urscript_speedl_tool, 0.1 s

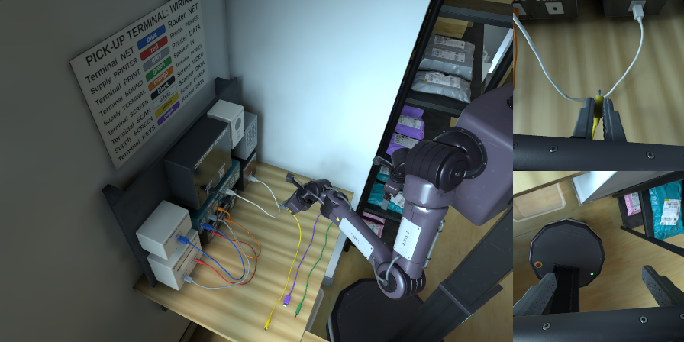R 510 1000 818, 13 99 10, 61 -16 77, 110. L 110 1025 790, -47 82 33, 57 -1 82, 11. Base. Camera 1110, 0 73 69, 100 0 0

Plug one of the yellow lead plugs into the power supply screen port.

speedl(in_tool([0.000, 0.000, 0.000, 0.00, 0.00, 0.00]), a=5) # right
rq_move(0) # right
speedl(in_tool([0.080, -0.115, 0.128, 0.24, -0.02, -0.38]), a=5) # left
rq_move(255) # left
set_base([0.000, 0.000, 0.00])
